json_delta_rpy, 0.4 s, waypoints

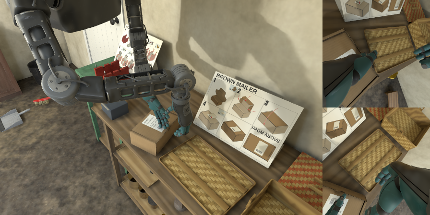R 503 -89 243, -60 9 -80, 79 -12 -60, 70, tips 15 4 124, 21 89 125, 4 89 125, -13 90 122. L 388 -88 178, 30 -86 -41, -44 -51 74, 30, tips 55 -103 74, 26 -143 97, 4 -153 102, -18 -145 97. Base. Camera 804 -637 832, -42 64 -64, 83 55 0

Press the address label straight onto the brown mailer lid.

{"right": {"position": {"x": -1.2, "y": 0.1, "z": -0.7}, "rotation": {"roll": 0.0, "pitch": 0.1, "yaw": 0.0}, "thumb": {"thumb_x": 0.0, "thumb_y": 0.4, "thumb_z": 0.7}, "index": {"index_x": -0.1, "index_y": 0.5, "index_z": -0.1}, "middle": {"middle_x": 0.0, "middle_y": -0.3, "middle_z": -0.6}, "ring": {"ring_x": 0.0, "ring_y": 0.3, "ring_z": 0.2}}, "left": {"position": {"x": -1.0, "y": 0.9, "z": 3.0}, "rotation": {"roll": -0.2, "pitch": 0.0, "yaw": 0.0}, "thumb": {"thumb_x": 0.9, "thumb_y": 0.1, "thumb_z": -0.1}, "index": {"index_x": 0.2, "index_y": -0.8, "index_z": -0.8}, "ring": {"ring_x": 0.5, "ring_y": 1.5, "ring_z": 2.0}}, "base": {"forward": -0.2, "left": 0.1, "turn_left": 0.0}}
